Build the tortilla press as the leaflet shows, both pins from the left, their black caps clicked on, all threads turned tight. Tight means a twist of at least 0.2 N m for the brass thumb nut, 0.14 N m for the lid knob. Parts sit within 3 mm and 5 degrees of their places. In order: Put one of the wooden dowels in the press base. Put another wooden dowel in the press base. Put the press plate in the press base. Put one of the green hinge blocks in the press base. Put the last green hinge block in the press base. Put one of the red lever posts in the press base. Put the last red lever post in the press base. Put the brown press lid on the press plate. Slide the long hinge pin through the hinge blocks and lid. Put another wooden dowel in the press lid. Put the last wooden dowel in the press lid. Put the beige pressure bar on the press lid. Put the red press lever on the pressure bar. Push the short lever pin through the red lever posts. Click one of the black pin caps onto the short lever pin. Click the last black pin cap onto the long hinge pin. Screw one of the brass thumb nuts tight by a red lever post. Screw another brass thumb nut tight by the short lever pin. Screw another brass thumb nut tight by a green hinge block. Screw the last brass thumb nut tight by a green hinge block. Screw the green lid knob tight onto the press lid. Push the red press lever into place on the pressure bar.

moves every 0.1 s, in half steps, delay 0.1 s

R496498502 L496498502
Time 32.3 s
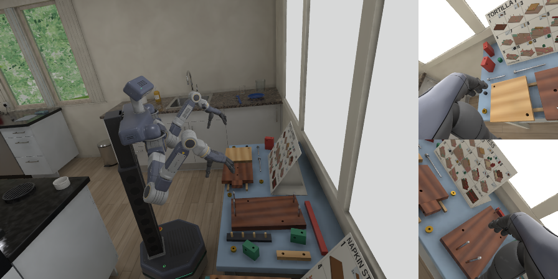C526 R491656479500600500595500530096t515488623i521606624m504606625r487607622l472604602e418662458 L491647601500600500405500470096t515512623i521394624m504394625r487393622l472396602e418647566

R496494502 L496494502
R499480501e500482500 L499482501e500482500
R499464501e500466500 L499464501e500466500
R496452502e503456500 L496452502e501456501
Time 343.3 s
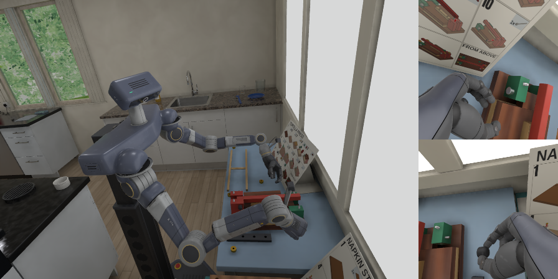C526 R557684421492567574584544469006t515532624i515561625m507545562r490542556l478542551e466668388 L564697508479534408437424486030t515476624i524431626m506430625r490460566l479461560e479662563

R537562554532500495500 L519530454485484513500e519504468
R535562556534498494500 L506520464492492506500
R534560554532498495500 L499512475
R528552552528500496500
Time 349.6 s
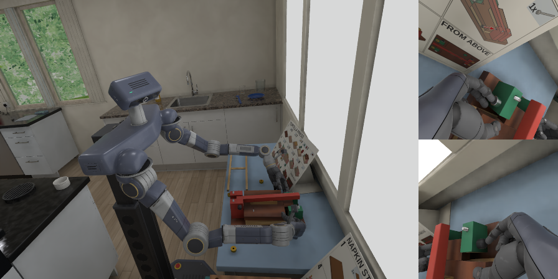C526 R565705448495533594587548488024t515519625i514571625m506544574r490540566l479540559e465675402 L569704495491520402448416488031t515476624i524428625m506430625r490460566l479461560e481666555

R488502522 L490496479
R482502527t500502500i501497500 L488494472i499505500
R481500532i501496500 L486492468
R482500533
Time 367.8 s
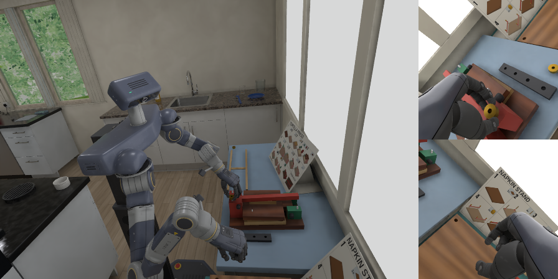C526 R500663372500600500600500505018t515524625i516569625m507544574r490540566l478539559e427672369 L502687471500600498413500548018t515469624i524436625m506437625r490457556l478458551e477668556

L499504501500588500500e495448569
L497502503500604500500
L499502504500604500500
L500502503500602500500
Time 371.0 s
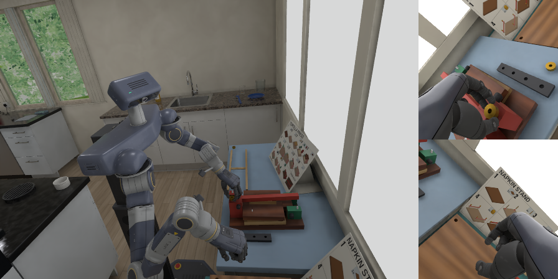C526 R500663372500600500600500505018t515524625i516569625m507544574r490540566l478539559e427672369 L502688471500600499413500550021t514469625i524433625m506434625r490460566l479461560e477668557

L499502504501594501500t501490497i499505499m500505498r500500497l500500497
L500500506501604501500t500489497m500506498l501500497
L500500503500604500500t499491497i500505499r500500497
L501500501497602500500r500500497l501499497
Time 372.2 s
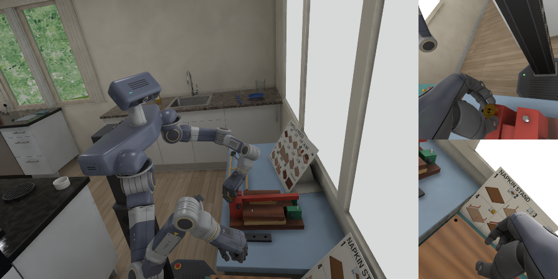C526 R500663372500600500600500505018t515524625i516569625m507544574r490540566l478539559e427672369 L503688471500600500590500543019t515468624i524435625m506434625r490460558l479460553e499644548

L497500503500448500500r500500501
L496500507499400499500e453532585
L496500507499388499500m500501500e441530591
L497500503500388500500e436530582
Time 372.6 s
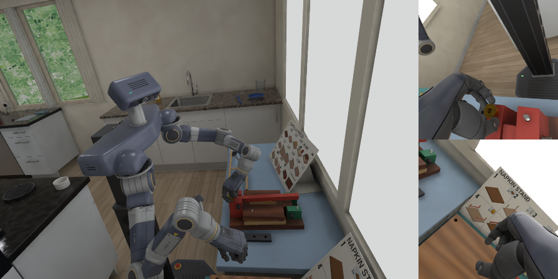C526 R500663372500600500600500505018t515524625i516569625m507544574r490540566l478539559e427672369 L503688471500600500582500558022t515470624i524433625m506432625r490460559l479460554e497645553

L497498500500388500500
L497498500500392500500i500501500
L496500502500396500500e440548528
L496500502500398500500i500502500
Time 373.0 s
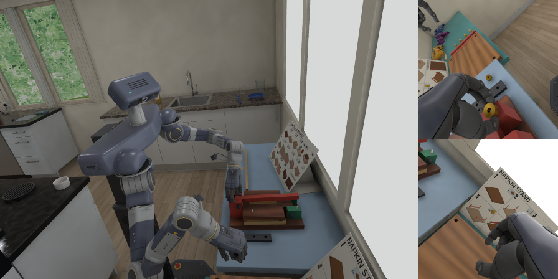C526 R500663372500600500600500505018t515524625i516569625m507544574r490540566l478539559e427672369 L503688471500600501512499599022t515469624i524433625m506433625r490460559l479460554e484651568

L497498500500398500500t501500500
L499498501500396500500t500502501i500504501r500500507l500501506e482554464
L500500500499392499500t500499500i499500500
L501498501500410497500t500495499i499502499m500504499r499499504l500500503
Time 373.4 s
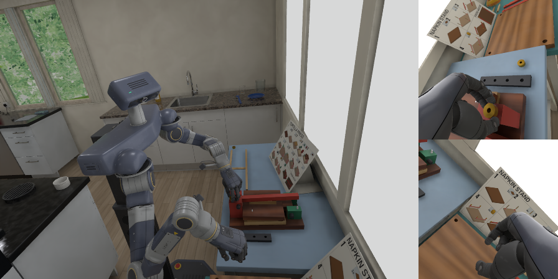C526 R500663372500600500600500505018t515524625i516569625m507544574r490540566l478539559e427672369 L502688471499600500440499580022t516470624i524434625m506432625r491460561l479461555e476663565

L500498503500452497500t501490497i499504498m500505498r500499498l501499498
L500500503501508499500t501490497m500505498r500500497
L500500503503564500500t501492498r500500497l501499497
L500500506501596501500t500492498r500500497e502440571
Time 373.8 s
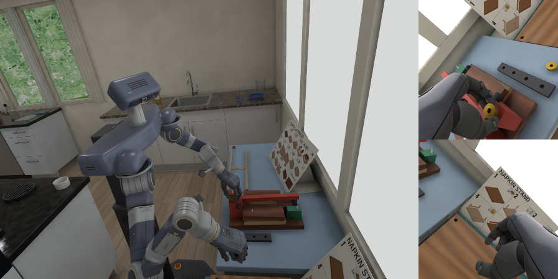C526 R500663372500600500600500505018t515524625i516569625m507544574r490540566l478539559e427672369 L502688471500600500420500560018t516468624i524435625m506434625r490460563l479460557e476666561

L500500506499604501500t499491498i499504499m500505499l500500498
L502500504499604501500r500500497l500500498
L501498501499602499500l500500498
L501498501497602500500r500499497l500499498
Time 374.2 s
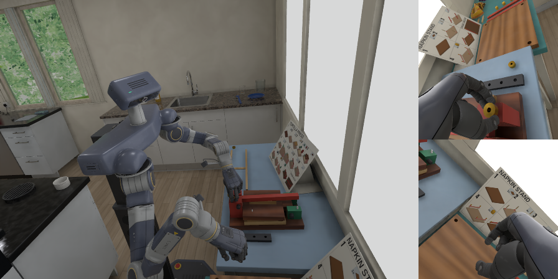C526 R500663372500600500600500505018t515524625i516569625m507544574r490540566l478539559e427672369 L502688471500600501483499599018t516467624i523434625m506434625r490460560l479460554e481653569

L501500501499606501500
L501498501499610501500
L500498500500612500500r499499498l500499498
L497500500499612499500t499494498i500504499m500504498r500499499l500499499e566466414
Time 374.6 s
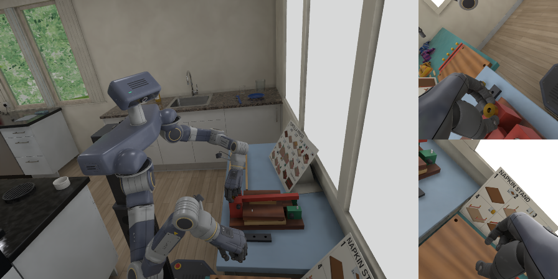C526 R500663372500600500600500505018t515524625i516569625m507544574r490540566l478539559e427672369 L503688471500600501551499586018t516467624i523434625m506434625r490459558l479459552e490649561

L497498500499612499500t500498500i500501500m500501500r500499500l501500500
L497498500500604500500t500501500i500499500m500499500r500501501l500501501e549462411
L497498500500566500500i500497500m500498500r500501501
Li500498500
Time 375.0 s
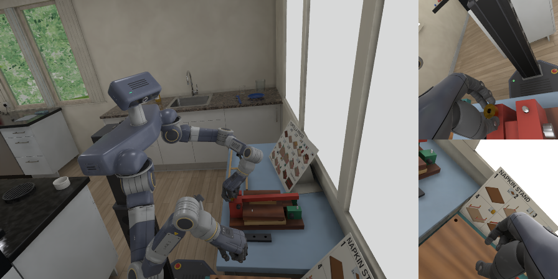C526 R500663372500600500600500505018t515524625i516569625m507544574r490540566l478539559e427672369 L503688471500600500599500516021t517470625i523434625m506434625r490459557l478459552e503640541

Lm500499500
L497500503500500500500i500502500m500501500
hold
L499500501500492500500i500502500
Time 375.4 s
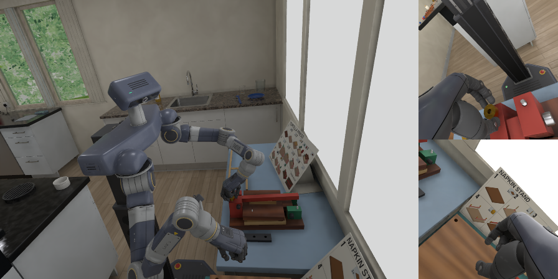C526 R500663372500600500600500505018t515524625i516569625m507544574r490540566l478539559e427672369 L503688471500600500599500512023t517470624i523433625m506433625r490459558l478459552e503640540

L497502503500452500500
L496502502500412500500t499498499e462530574
L496500504499392499500
L497498506499390499500e438534588
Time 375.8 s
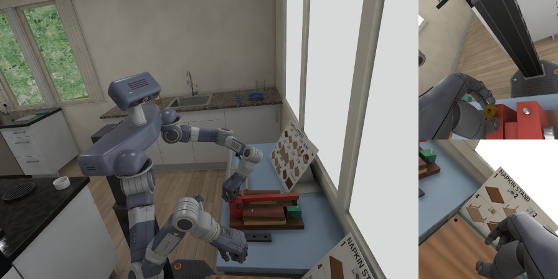C526 R500663372500600500600500505018t515524625i516569625m507544574r490540566l478539559e427672369 L503688471500600501590500544021t516470624i524434625m506434625r490459558l478459552e499644548

L497498503500388500500
L496498502500390500500e438524568
L496498502499394501500t501498500i499502500e438534548
L496500502499396501500e440552520
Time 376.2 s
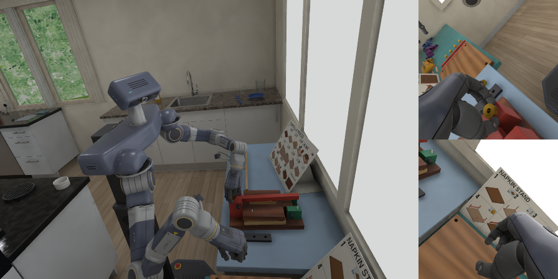C526 R500663372500600500600500505018t515524625i516569625m507544574r490540566l478539559e427672369 L503688471501600501528499596021t515469624i524434625m506433625r490459558l478459552e486651566

L499500501500398500500t502498500
L499500501501398499500t501500500i500501500r500500502l501501502
L500500500501396499500t500498499i500502499m500502499r500501508l501502507
L501498501500392500500t500494499i500504499m500505499r500500505l501501505
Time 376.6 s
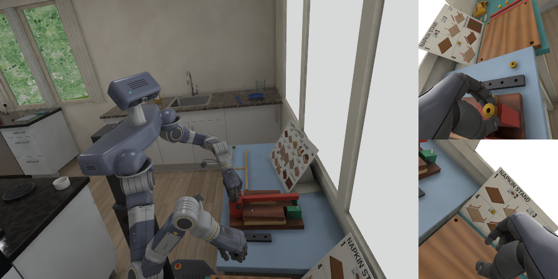C526 R500663372500600500600500505018t515524625i516569625m507544574r490540566l478539559e427672369 L502688471500600501445499584021t516469624i523434625m506432625r490459559l478460553e475664564

L501498501499416499500t500490498i500505499m500506498r499499500l500499500
L502498504500460497500t500491498m500506498r500500497l501499497
L500498506501520499500t500490497i499505499m500506498r500500497
L500500506500574500500m500507498r500500497l500499498
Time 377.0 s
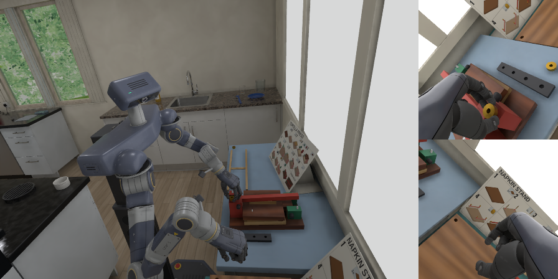C526 R500663372500600500600500505018t515524625i516569625m507544574r490540566l478539559e427672369 L502688470500600500414500551018t516467624i524436625m506433625r490459561l479460555e476668558

L500500506500600500500i499506498l500500498
L502500504500604500500m500506498r500499497l500500498
L502500504500604500500l500499498
L503498503497604500500
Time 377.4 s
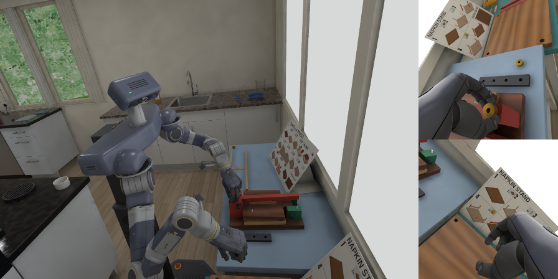C526 R500663372500600500600500505018t515524625i516569625m507544574r490540566l478539559e427672369 L502689471500600501459499591017t517467624i524436625m506433625r490459558l479460553e477659567

L503498503497604500500i499506499r499499499l500499499
L503498503497608500500
L501498501497610500500
L500498500499612501500
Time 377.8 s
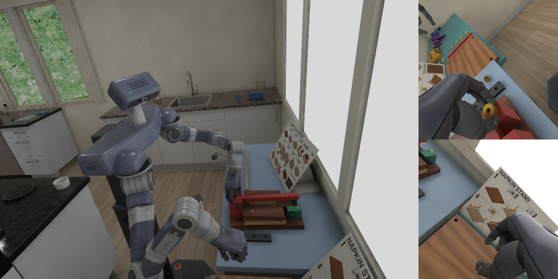C526 R500663372500600500600500505018t515524625i516569625m507544574r490540566l478539559e427672369 L503689471500600501536499593017t517467624i524436625m506434625r490458557l478458552e487651564

L500498500500612500500t499494498i499504499m500504499r500499499e566460414
L499498499500612500500t500498500i500501500m500501500r500500499
L499498499500584500500t500501500i500498500m500499500r500501500
L497498500500500500500t500501500i500497500m500497500r500500501e503496500
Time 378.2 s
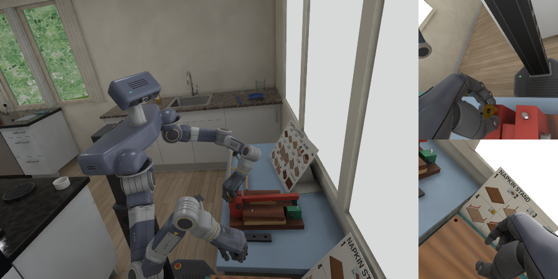C526 R500663372500600500600500505018t515524625i516569625m507544574r490540566l478539559e427672369 L503688471500600501596500528019t517469624i524436626m506434625r490458556l478458551e501643543

L497500503499424499500i500498500e468520566
L496500507499392499500m500500499
L496498507499388501500m500502500e437536586
L497498503499388501500e435530577
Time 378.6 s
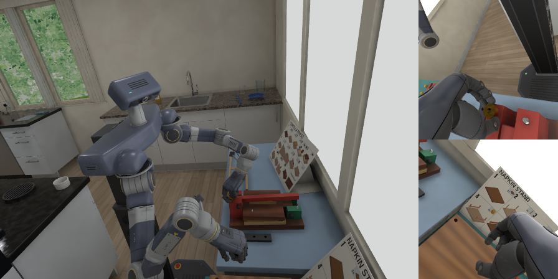C526 R500663372500600500600500505018t515524625i516569625m507544574r490540566l478539559e427672369 L503689471501600501576499565023t517470624i524433626m506431625r490458557l478458551e495647554

L497498500500390500500
L497498500499394499500
L496500502500396500500e442550520
L496500502500398500500e452562493
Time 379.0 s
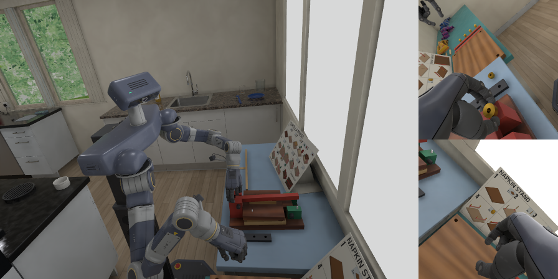C526 R500663372500600500600500505018t515524625i516569625m507544574r490540566l478539559e427672369 L503688471500600500495500600022t517470624i524433626m506433625r490458557l478458551e479656569

L499500501500398500500t498500501i500504500r500502507l501502507
L500498500500394500500t498497501i500506500r500502509l501503508
L500498500501394499500t499497500i500501499
L500498503500426497500t500494499i499500499l500500503
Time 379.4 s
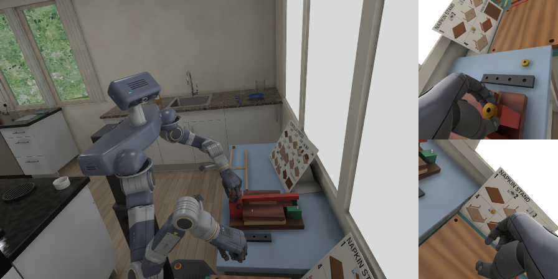C526 R500663372500600500600500505018t515524625i516569625m507544574r490540566l478539559e427672369 L502688471499600500434499575021t515469625i524435626m506432626r490460563l479461557e474666563

L502498504i499505499m500503499
L502500504500530500500t501491497i499509498m500505498r500500498l500499498
L502500504503582500500r500500497
L500500506500604500500t501490497l501500497
